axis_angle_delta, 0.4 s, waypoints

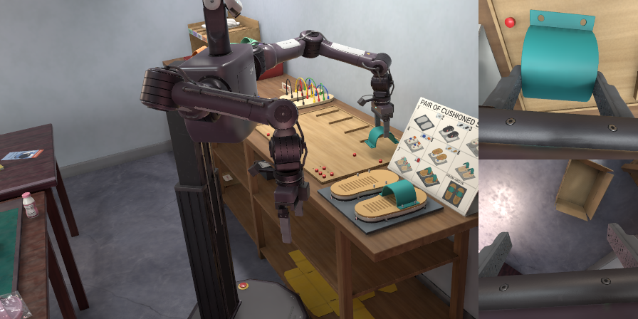R 388 -475 266, 0 0 -100, 0 100 0, 110. L 509 488 110, 1 1 -100, -47 88 0, 75. Base. Camera 699 -1495 953, -35 84 -42, 94 33 -13

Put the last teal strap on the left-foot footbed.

right position: 0.0 -0.1 -0.1; rotation: 0.83 0.53 -0.16 0.1
left position: -6.8 -9.4 2.1; rotation: 0.00 0.02 -1.00 28.0; gripper: 7.2
base: 0.0 0.0 0.0
